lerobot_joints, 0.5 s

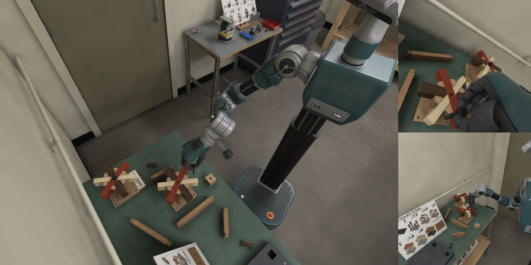R joints 10 37 -6 124 13 -100 50, 477 -293 222, 0 0 -100, 84 -55 0, 9, tips 16 33 124, 22 57 125, 4 57 126, -13 52 121, -28 54 109. Torso joints 808. Camera 814 -43 978, -51 -35 -79, -59 80 3
{"j1.pos": 9.8, "j2.pos": 36.7, "j3.pos": -6.5, "j4.pos": 123.7, "j5.pos": 12.5, "j6.pos": -99.9, "j7.pos": 49.7, "grip.pos": 9, "thumb_x.pos": 15.9, "thumb_y.pos": 33.4, "thumb_z.pos": 124.1, "index_x.pos": 21.8, "index_y.pos": 57.4, "index_z.pos": 124.8, "middle_x.pos": 4.2, "middle_y.pos": 57.1, "middle_z.pos": 125.7, "ring_x.pos": -12.9, "ring_y.pos": 52.0, "ring_z.pos": 121.2, "little_x.pos": -27.9, "little_y.pos": 53.9, "little_z.pos": 108.9, "t1.pos": 808.3}

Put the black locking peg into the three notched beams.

{"j1.pos": 15.2, "j2.pos": 38.7, "j3.pos": -6.2, "j4.pos": 110.2, "j5.pos": 19.6, "j6.pos": -87.6, "j7.pos": 38.5, "grip.pos": 0, "thumb_x.pos": 15.9, "thumb_y.pos": 48.2, "thumb_z.pos": 119.1, "index_x.pos": 20.5, "index_y.pos": 50.6, "index_z.pos": 122.6, "middle_x.pos": 4.7, "middle_y.pos": 49.2, "middle_z.pos": 121.9, "ring_x.pos": -13.0, "ring_y.pos": 52.0, "ring_z.pos": 121.2, "little_x.pos": -27.8, "little_y.pos": 54.6, "little_z.pos": 108.9, "t1.pos": 808.3}
